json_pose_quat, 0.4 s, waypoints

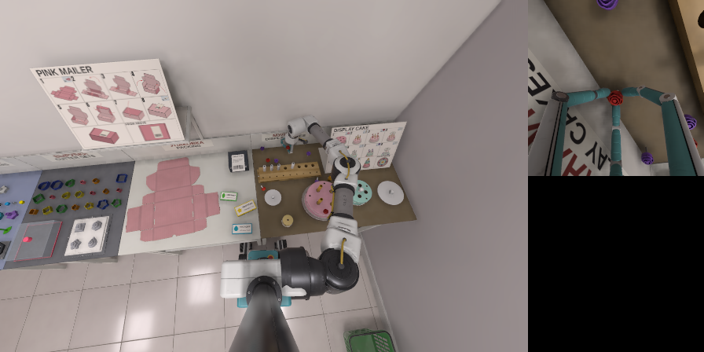R 749 -182 30, 21 2 -98, -58 81 -10, 24, tips 0 -18 200, 16 9 200, -16 10 200. Base. Camera 50 -9 1112, 42 -1 -91, -3 -100 0
{"arm": {"position": [0.749, -0.182, 0.030], "rotation": [0.102, -0.307, 0.946, -0.022], "gripper": 0.024, "thumb": [0.000, -0.018, 0.200], "index": [0.016, 0.009, 0.200], "middle": [-0.016, 0.010, 0.200]}, "base": [0.000, 0.000, 0.000]}

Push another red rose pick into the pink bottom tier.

{"arm": {"position": [0.749, -0.182, 0.031], "rotation": [0.100, -0.307, 0.946, -0.018], "gripper": 0.006, "thumb": [0.000, -0.002, 0.194], "index": [-0.006, -0.003, 0.190], "middle": [0.005, -0.003, 0.191]}}
